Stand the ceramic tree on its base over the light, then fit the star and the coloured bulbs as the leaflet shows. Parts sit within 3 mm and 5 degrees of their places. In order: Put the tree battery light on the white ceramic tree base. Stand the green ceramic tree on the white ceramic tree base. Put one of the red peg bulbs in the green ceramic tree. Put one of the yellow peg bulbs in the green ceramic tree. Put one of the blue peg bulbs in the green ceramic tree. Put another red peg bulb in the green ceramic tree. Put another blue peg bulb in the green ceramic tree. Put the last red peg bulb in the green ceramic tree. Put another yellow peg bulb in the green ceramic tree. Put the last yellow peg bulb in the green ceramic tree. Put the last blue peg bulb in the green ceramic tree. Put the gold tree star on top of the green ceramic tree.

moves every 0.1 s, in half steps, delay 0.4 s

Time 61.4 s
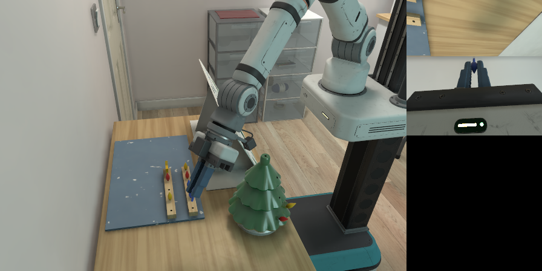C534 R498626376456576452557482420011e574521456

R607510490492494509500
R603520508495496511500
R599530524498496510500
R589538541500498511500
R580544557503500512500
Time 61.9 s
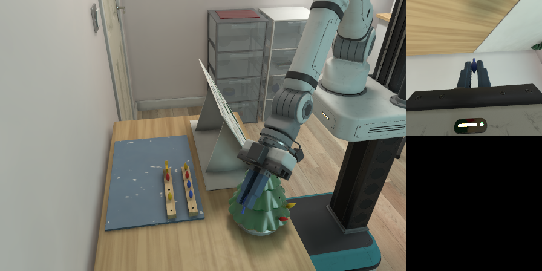C534 R526623366454564439566478428011e588515453

R568548569507502514500
R558548578509502515500
R543550587511504516500
R531550592514506517500
R518548598516506518500
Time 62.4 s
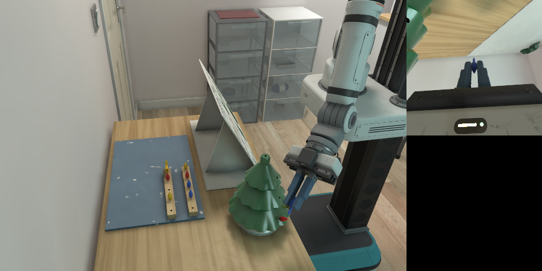C534 R549631374449559438569484429011e596514450

R507546599517506521500
R491544590515506520500
R483542573514508517500
R480534546510506511500
R483522519
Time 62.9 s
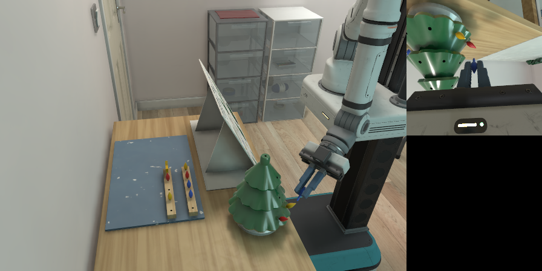C534 R560644398438557446567503426011e601519443

R489512506501502503500
R497504501
hold
hold
R499502497501498498500
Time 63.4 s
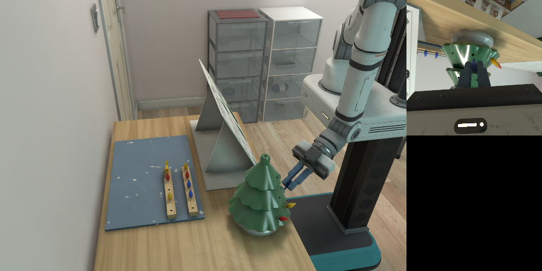C534 R556654414428553455562519424011e597530435

R497504497499498497500
R495506498
R493508497
R493506495
R495504498
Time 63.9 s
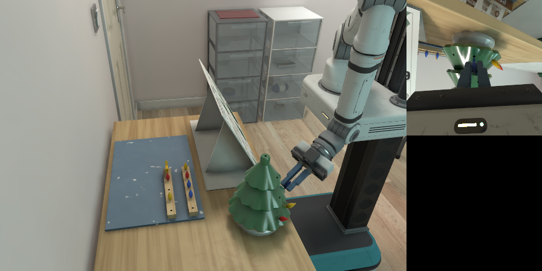C534 R556655414429554455562520424011e596531435

hold
hold
R500500500
hold
hold
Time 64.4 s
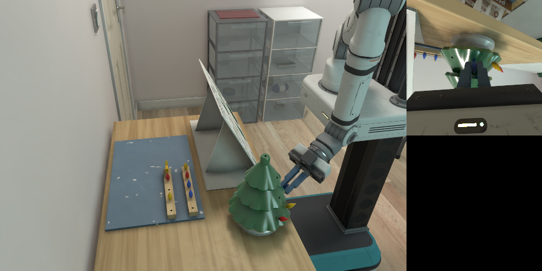C534 R555657413429554455563519424011e595532434

R496504498
R495508496
R495508496
R496504498500500500513
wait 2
R500500500
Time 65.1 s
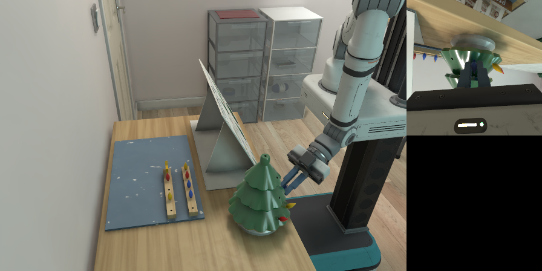C534 R554658413429554455563519424011e594533434

hold
hold
R507492503
R516482509
R521466518501500498500
R517450527504502495500
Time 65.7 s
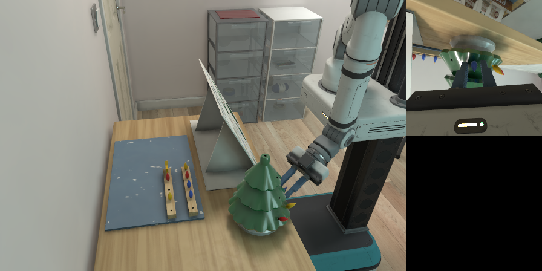C534 R553658413429554455563519424024e593534434

R491434526507504490500
R463424519508504482500
R443420510507502479500
R436420500508498482500
R432424492507492484500
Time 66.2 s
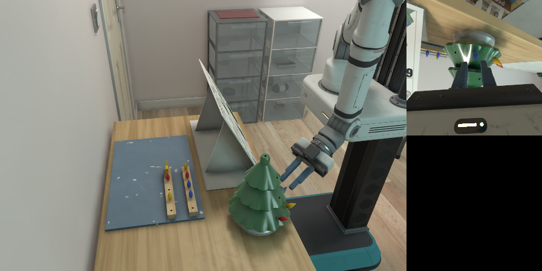C534 R557649417430556456562519424024e597520443

R429428488506490485500
R422432488507488490500
R421436487508486491500
R415442489510484491500
R409450493511484494500
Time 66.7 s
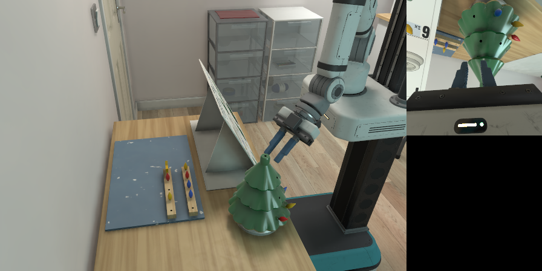C534 R540628418441570459567513427024e594499472

R405462498511484494500
R403476503514484493500
R400494513515484491500
R401512517516484489500
R405532522516486489500
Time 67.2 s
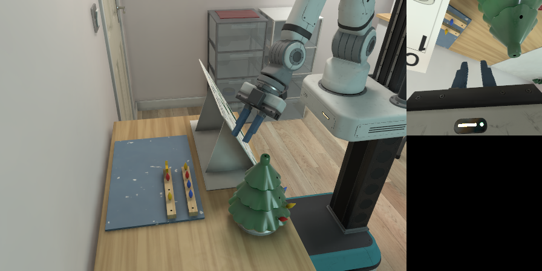C534 R517613415453578459577514438024e589497482

R414548528516486489500
R425564531515488487500
R435576533515490487500
R447584536513492486500
R458590536510494487500
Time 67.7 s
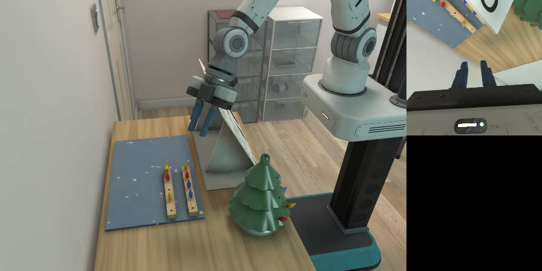C534 R490616420467588466587514453024e570508480

R467594536510494487500
R474596534510494487500
R484588530507496490500
R493576525506496492500
R497552516504498495500
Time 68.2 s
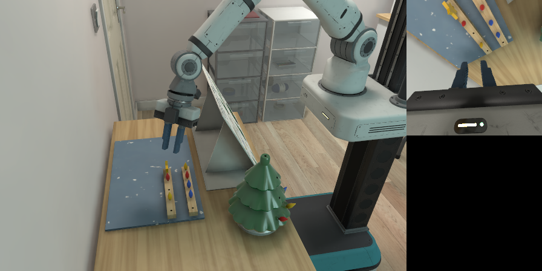C534 R475638430482595474592507462024e551528478

R499532508502500496500
R500514504
hold
hold
R501498498
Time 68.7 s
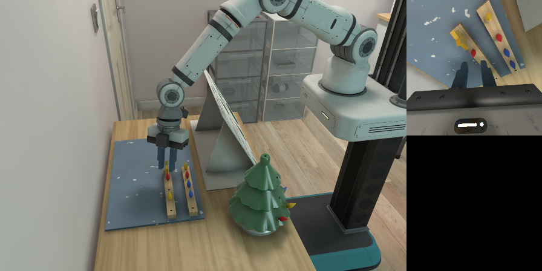C534 R472658436491597479594501466024e542541477

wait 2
R500506500
R500514500
R500526500
R500532500
R502530501
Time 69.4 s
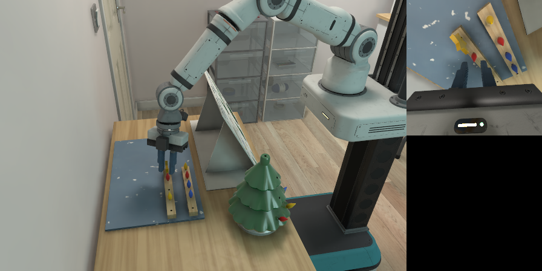C534 R472659436492598479594500465024e542542477

R500520500
hold
hold
R502500501499500502476
hold
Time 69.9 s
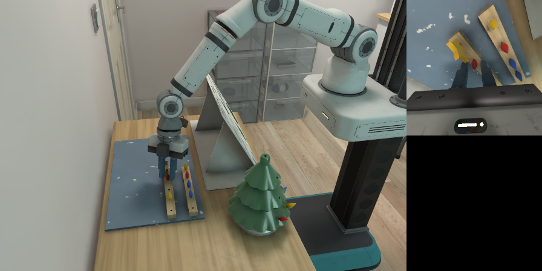C534 R472666436492598479594500465024e540547476

hold
hold
hold
hold
hold
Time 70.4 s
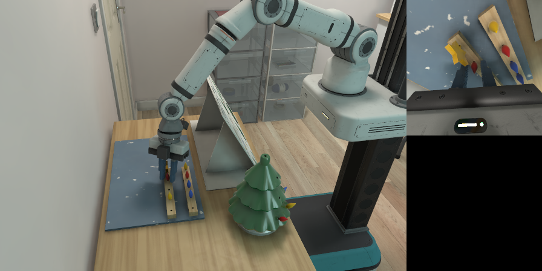C534 R472667437491597479594501465024e540546476

hold
R500488500
R501474498
R501454492499500502500
R501436483498500504500
R506420472499502508500
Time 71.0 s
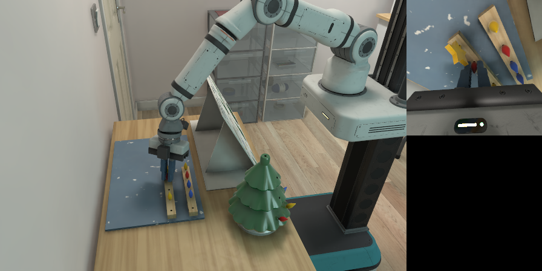C534 R472667437491597479594501465011e540546476

R511408461497502512500
R519402456494504513500
R526404457492506514500
R536408459492506514500
R546412461493508512500
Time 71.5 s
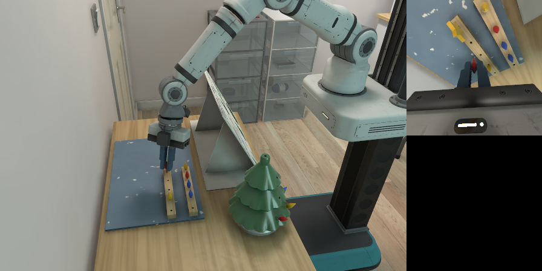C534 R473648430485596478593506465011e548533476

R556418463491510511500
R567426466488512512500
R581440475484514511500
R592456484483518508500
R596482494483522504500
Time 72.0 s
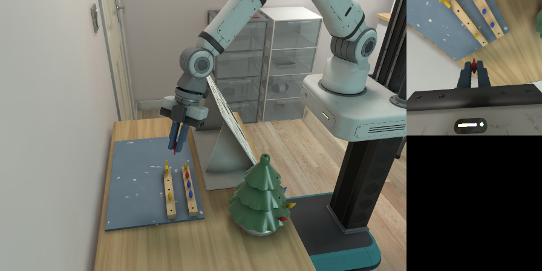C534 R484623419471592472589515457011e564514476

R600508502480524500500
R595532513479526497500
R589546522477528497500
R579556524476526494500
R573562523475524491500
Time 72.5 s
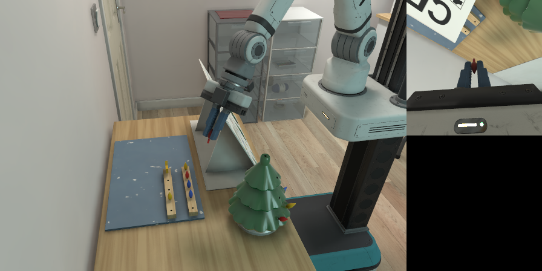C534 R509615415459584464578512439011e584500480

R566564525474524489500
R557564525473524486500
R549558522473522486500
R542554519473520486500
R537550516473520486500
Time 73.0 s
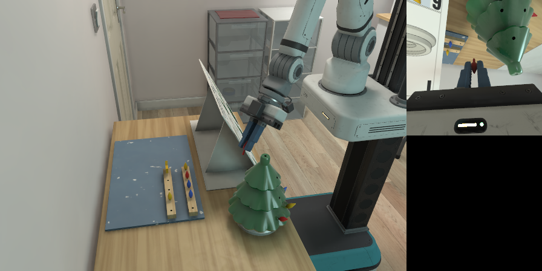C534 R530630422455577456561491421011e586500476

R532548512473520486500
R527544508471518487500
R523540503471518487500
R513536499474516489500
R507532494478512490500
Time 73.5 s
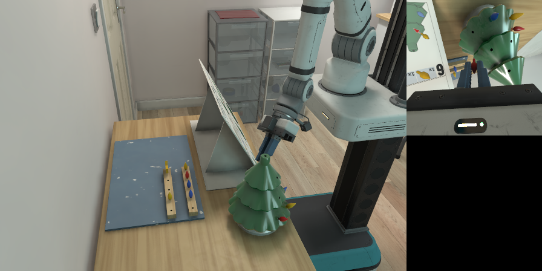C534 R541643426455572447543465417011e579508469

R502526490484508493500
R498520490491504496500
R499510493496502500500
hold
hold
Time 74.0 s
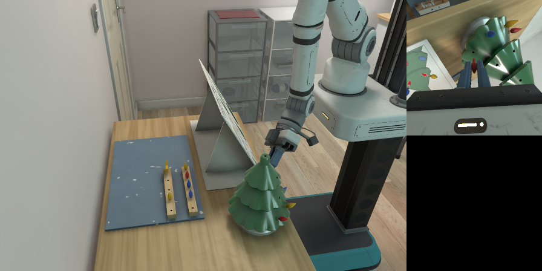C534 R545654425454562437526441423011e568524458

hold
R498502499
R497504497498500499500
R498506495
R499506493
R499506493
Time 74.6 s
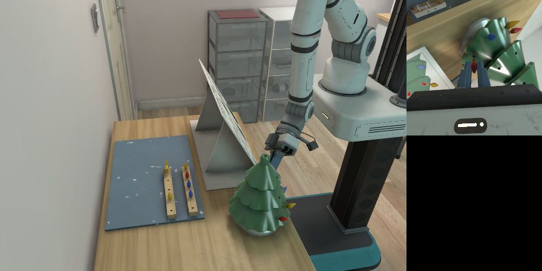C534 R545655425453561436525440424011e567526456

R498506495
hold
hold
hold
R500504496
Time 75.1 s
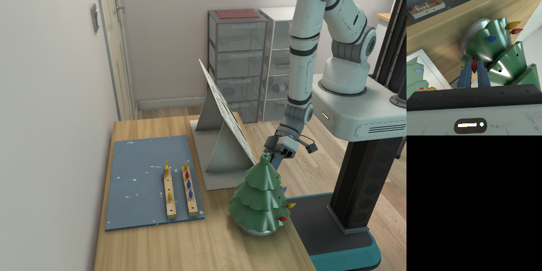C534 R544657423454561435525439425011e566529455

R499508493
R498506495
R497504497500500500513
hold
hold
hold
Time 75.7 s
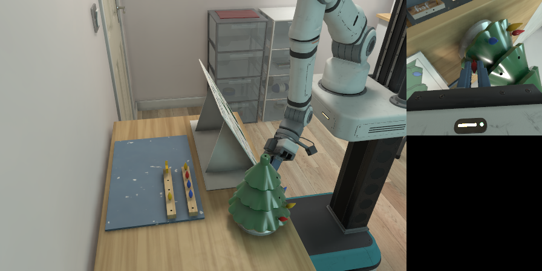C534 R544658422454561435525439425011e566530454

hold
hold
hold
hold
R506492507
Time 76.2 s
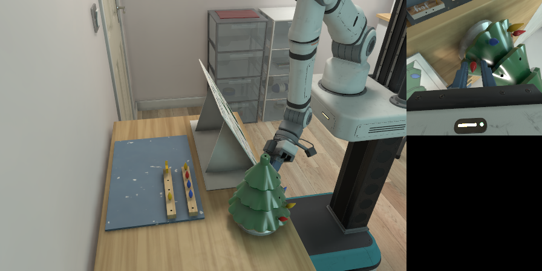C534 R544659421454561435525439425024e566530454

R509480515
R506462522
R499444522498502499500
R480426506494504499500
R459412489492506499500
R449408477493508497500
R449408473495508496500
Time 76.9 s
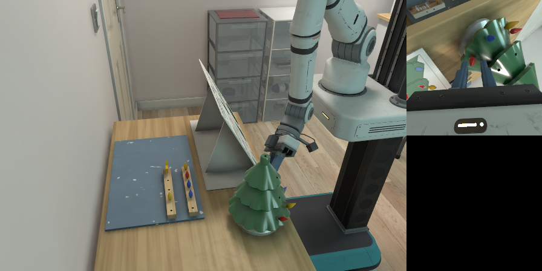C534 R545653425453561435525439425024e569522459

R449408471496508494500
R445410471496508494500
R441414470501510494500
R440420467505512489500
R439430464508516486500
